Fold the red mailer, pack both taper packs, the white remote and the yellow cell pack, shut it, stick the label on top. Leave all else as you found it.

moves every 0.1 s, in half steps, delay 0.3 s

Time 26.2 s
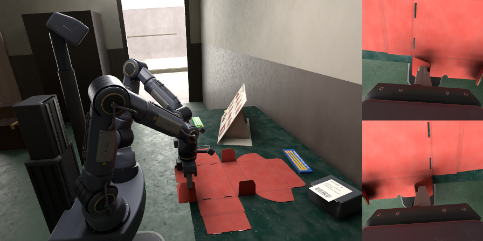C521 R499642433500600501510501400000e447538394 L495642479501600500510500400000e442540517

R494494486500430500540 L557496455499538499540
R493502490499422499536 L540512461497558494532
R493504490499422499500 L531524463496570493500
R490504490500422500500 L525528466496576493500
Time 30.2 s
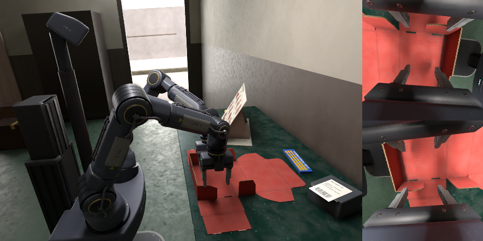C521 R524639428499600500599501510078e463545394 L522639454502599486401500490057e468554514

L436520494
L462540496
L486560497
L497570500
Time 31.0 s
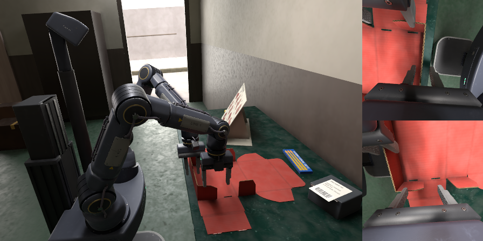C521 R524638428499600500600501510078e463545394 L503644452501599486401500490036e461549515

hold
L497498500500500500464
hold
hold
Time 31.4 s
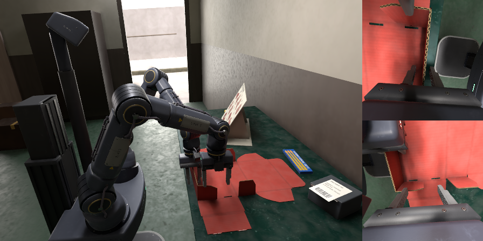C521 R524639428499600500600501510078e463545394 L504654452501599486401500490036e466552513

hold
hold
hold
L500500500
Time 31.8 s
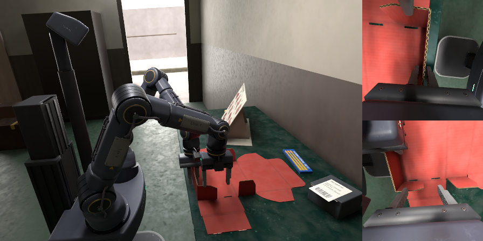C521 R524639428499600500600501510078e463545394 L504654452501599486401500490011e466552513

L500506500
L500514500
hold
hold
R510484501
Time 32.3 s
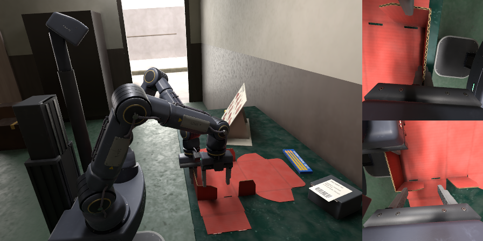C521 R524638428499600500600501510078e463545394 L504654452501599486401500490003e466552513

R523464502
R548460505501500499500
R568476507500500503500
R585492510499500504500
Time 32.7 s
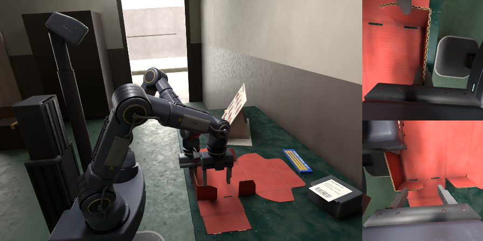C521 R526637428499600500600501510078e463545394 L504654452501599486401500490003e466552513

R595498511499500504500
R598502511500500503500
R591502510500500503500
R557502508
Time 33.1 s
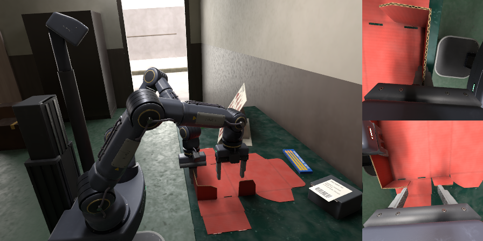C521 R540632430497600499599503510078e471550398 L504654452502599486401500490003e466552513

R520500503500500500500
hold
hold
R500526500
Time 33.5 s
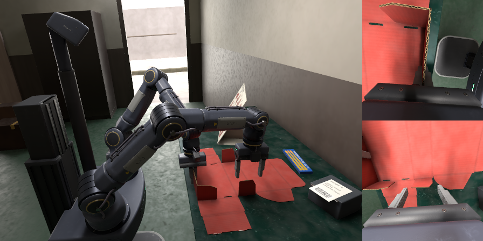C521 R555633431495600499599505510078e485563405 L504654452501599486401500490003e466552513

R500556500
R500574500
R499566499
R489540497
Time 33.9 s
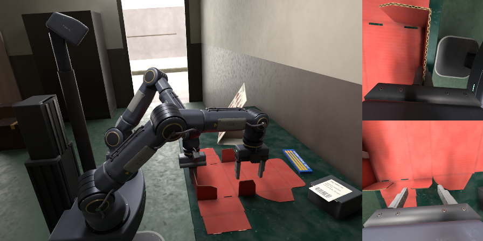C521 R555636431495600499599505510078e486563405 L504654452502599486401500490003e466552513

R477512498
R475486498
R477474498
R470468496e475472498
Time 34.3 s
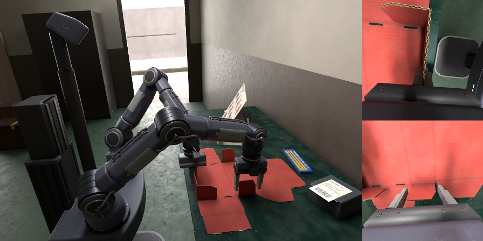C521 R554648431495600499599505510078e488566405 L504654452501599486401500490003e466552513

R462468496
R455472495
R448478494
R443486492
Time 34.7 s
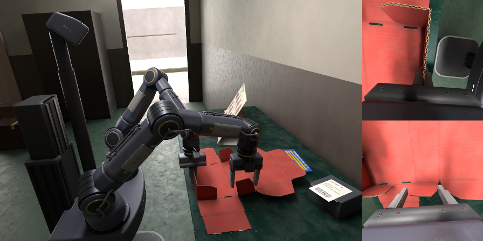C521 R550642431497600500599503510079e483560403 L504654452501599486401500490003e466552513

R442492494
R442500491
R440508492
R443516492
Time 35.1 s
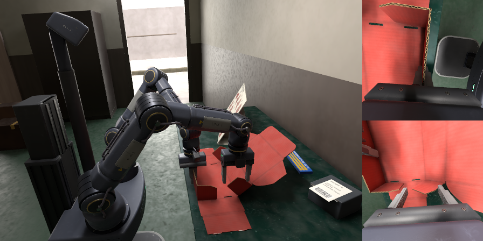C521 R542637430498600500599502510079e476553401 L504654452501599486401500490003e466552513

R445524494500500506500
R463526495500498500500
R483526497500498497500
R494522500
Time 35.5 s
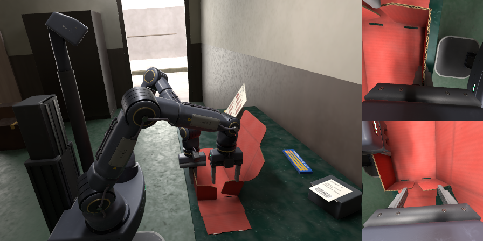C521 R532636429498600500600502510078e469548397 L504654452502599486401500490003e466552513

R496520499500500503500
hold
hold
R499518499 L500510500500500500527
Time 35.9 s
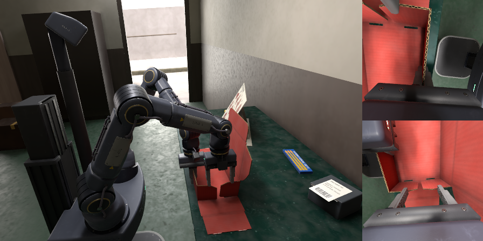C521 R528638429503600500599497510077e465546395 L503654452502599486401501490003e466552513

L500504500
hold
L500496500
L500456506
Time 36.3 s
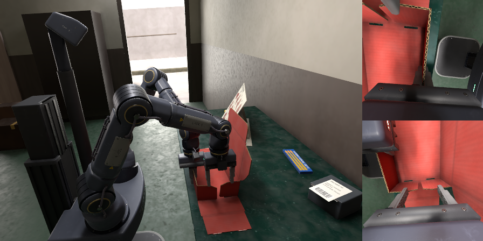C521 R528638429503600501599497510078e464545395 L503654452502599486401501490003e466552513

L499412513
L499398524501494501500
L499408538503488503500
L501432562506478503500
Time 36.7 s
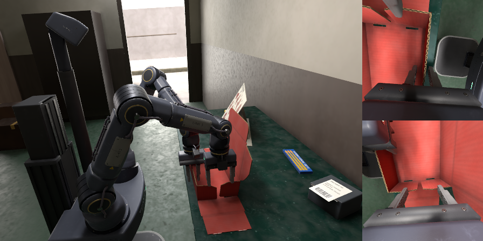C521 R528638429503600501599497510078e464545395 L504649453502599486401501490030e464551514

L503456586507468504500
L505476605509458506500
L506486612510454504506
L506494614510452504500
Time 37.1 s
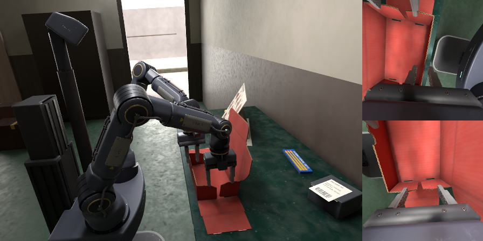C521 R528638429503600501599497510078e464545395 L504632463502599489402500479030e453545520

L506498614510450504500
L507506610507448504500
L510512605506446503500
L514522595504446501500
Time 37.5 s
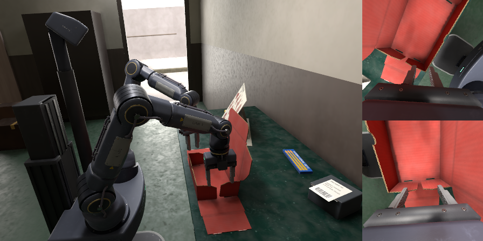C521 R528638429503600501599497510078e464545395 L505629486502600496414499448036e443542526

L514530592504444501500
L516538587501442501500
L515540585500442500500
L517542583500440500500
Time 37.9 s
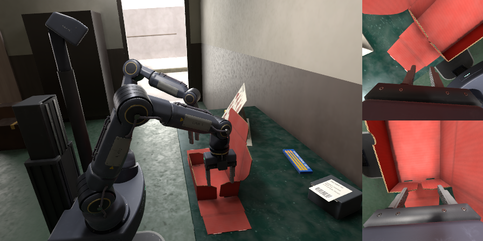C521 R528638429503600501599497510078e464545395 L508632507501600499440500420036e439542529

L518542582500440500500
L517544583500440500500
L514540578501446499500
L509524548503466500500
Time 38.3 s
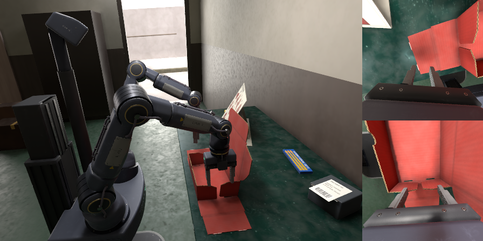C521 R528638429503600501599497510078e464545395 L512641525500600500479500402036e443544532

L505508518
L501500501500498500500
hold
hold
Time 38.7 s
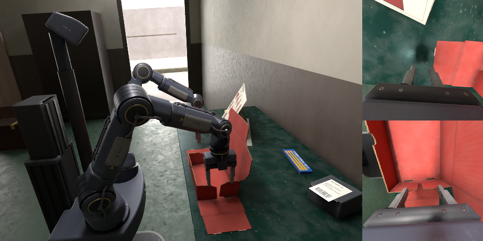C521 R528638429503600501599497510078e464545395 L514648538500600500510500401036e448547534

L500498497
hold
L500498497
L501498496
hold
L500500497
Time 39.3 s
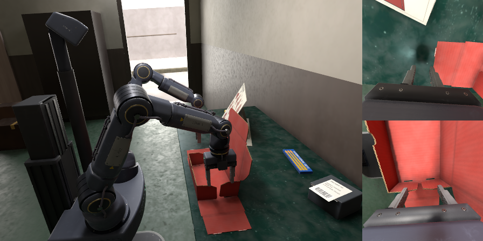C521 R528638429503600501599497510078e464545395 L515647538500600500511500401036e448548534

hold
hold
L500524497
L500548497
L499550496
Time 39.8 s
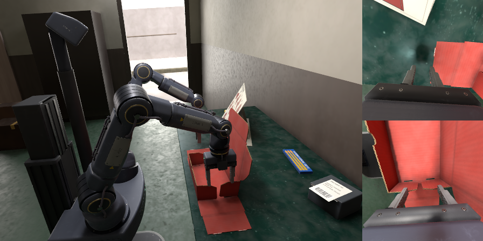C521 R528638429503600501599497510078e464545395 L515647537500600500510500401036e448548534

L498530493
L500512486
L503506480
L503500483
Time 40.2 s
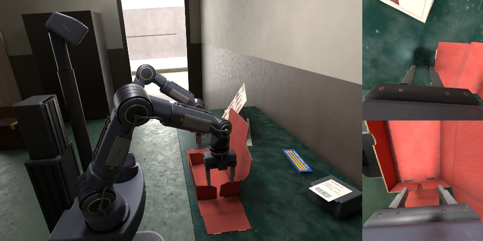C521 R528638429503600501599497510078e464545395 L515655537500600500511500401036e452550534

L501498484
L503488486
L501476484
L504462479
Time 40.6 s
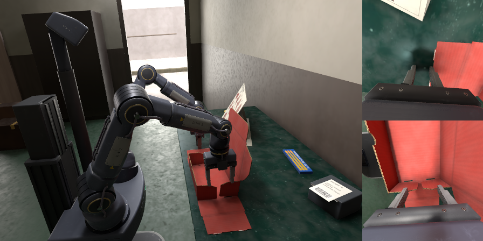C521 R528638429503600501599497510078e464545395 L515656535500600501511501401034e453550534

L504454473
L507452467
L507458465
L505464472
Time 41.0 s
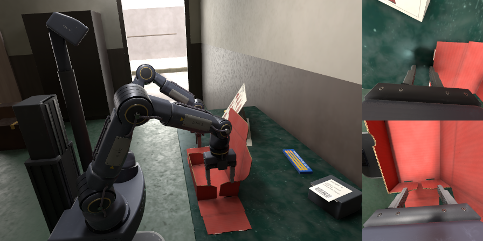C521 R528638429503600501599497510077e464545395 L515652535500600501511501401034e451549533

L504474484
L500502508
L499528530
L498544531
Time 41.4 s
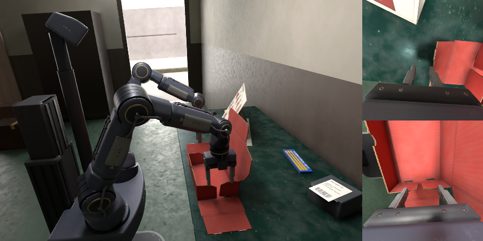C521 R528638429503600501599497510078e465545395 L515643531499600501511501401035e448546531

L498548523
L497546511e517516514
L499540504
L499524499
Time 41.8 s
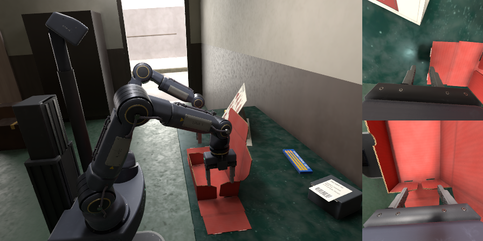C521 R528638429503600501599497511078e464545395 L515647535500600500510500401036e449547533

L500508497
hold
hold
L500502500
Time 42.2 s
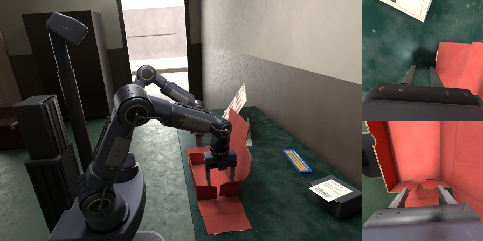C521 R528638429503600501599497511078e464546395 L515656536500600500510500401036e452550535

L499504499
L500504489
L501500482
L503500483
L501498487500500500500
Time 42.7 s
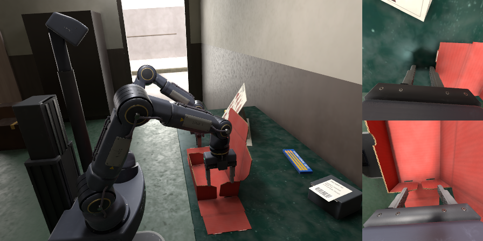C521 R528638429503600501599497511078e464546395 L515656536500600500510500401036e452550535

L500488489
L501474487
L503462483
L504456479
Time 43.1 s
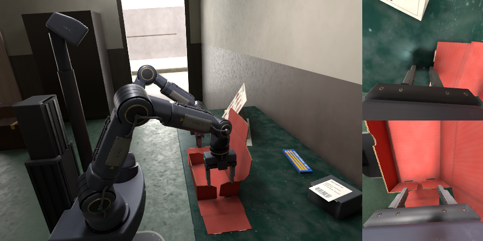C521 R528638429503600501599497510077e464546395 L515656535500600501511501401034e453550534

L504454473
L504456470
L502462477
L501474490
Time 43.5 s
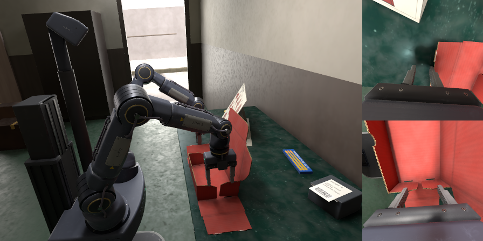C521 R528638429503600501599497510077e464546395 L515650533500600501510501401035e450548533

L499500516
L496526533
L496544535
L496548524
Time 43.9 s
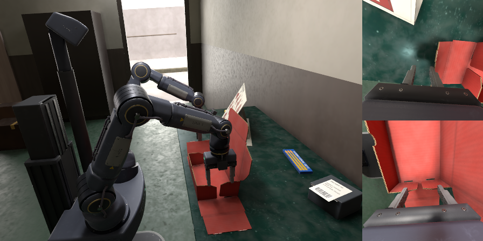C521 R528638429503600501599497510078e464546395 L515643530500600501510501401035e447546532

L497546511
L499540501
L499524499
hold
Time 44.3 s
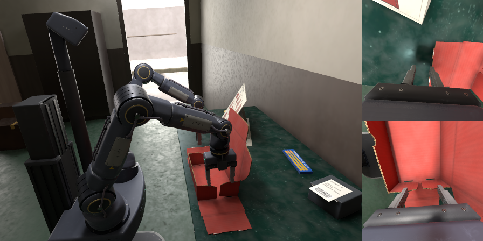C521 R528638429503600501599497510077e464546395 L515650536500600500510500401036e449548534

hold
hold
hold
hold
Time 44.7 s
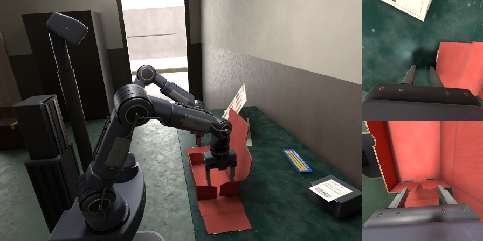C521 R528638429503600501599497510077e464546395 L514656536500600500511500401036e452550534

L500500500
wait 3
L501500490
L501496482
L501482482
L501466482
L503456480
L502450477
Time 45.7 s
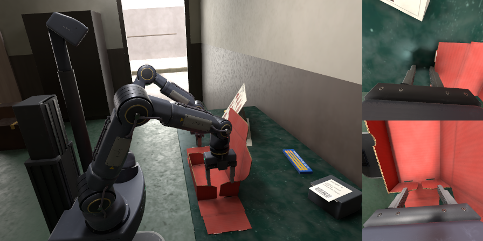C521 R528638429503600501599497510077e464546395 L515656535500600501511501401035e452550534

L502446475
L505440469
L505438460
L506436453499500499537
